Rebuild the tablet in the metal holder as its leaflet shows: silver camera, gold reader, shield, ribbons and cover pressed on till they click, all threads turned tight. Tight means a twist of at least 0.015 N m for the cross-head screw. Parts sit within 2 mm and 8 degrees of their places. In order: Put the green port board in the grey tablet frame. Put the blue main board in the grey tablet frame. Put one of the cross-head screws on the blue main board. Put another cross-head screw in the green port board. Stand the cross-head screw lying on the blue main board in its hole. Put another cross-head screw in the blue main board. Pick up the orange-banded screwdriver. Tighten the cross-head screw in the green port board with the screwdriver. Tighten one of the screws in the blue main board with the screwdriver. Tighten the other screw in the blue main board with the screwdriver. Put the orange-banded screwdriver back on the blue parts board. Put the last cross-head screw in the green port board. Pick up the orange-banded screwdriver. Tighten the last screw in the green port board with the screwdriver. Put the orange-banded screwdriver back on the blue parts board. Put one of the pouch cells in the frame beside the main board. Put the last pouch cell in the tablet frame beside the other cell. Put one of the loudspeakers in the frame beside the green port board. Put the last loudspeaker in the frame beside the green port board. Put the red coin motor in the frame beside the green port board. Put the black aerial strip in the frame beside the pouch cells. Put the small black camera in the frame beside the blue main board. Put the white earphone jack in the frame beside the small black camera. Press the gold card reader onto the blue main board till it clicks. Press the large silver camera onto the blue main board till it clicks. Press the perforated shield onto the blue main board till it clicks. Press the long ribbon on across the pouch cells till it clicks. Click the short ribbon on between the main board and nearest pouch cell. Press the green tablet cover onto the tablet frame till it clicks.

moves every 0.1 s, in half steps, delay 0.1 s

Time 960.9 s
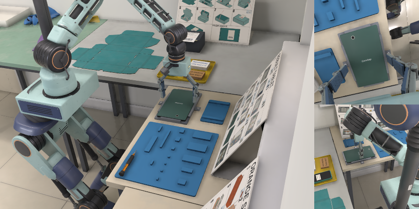C534 R509702554501600500407500537125e446590599

R500500500500500500460
R500500500500500500460
R500500500500500500460
R500500500500500500460
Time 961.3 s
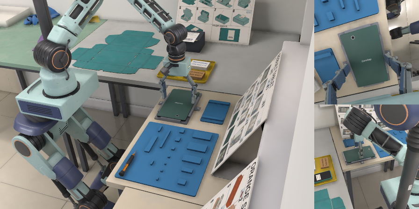C534 R509702554500600500407500537101e446590599

R500500500500500500460
R500500500500500500460
R500500500500500500460
R500500500500500500460
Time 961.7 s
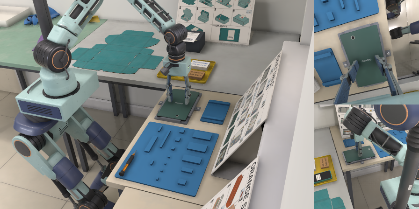C534 R509702554500600500407500537044e446590599

R500500500500500500460
R500500500500500500471
hold
hold
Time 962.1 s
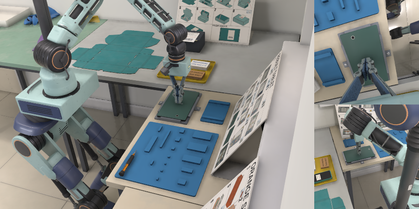C534 R509702554500600500407500537000e446590599

R500504500
R501508498
R501512498
R500512500
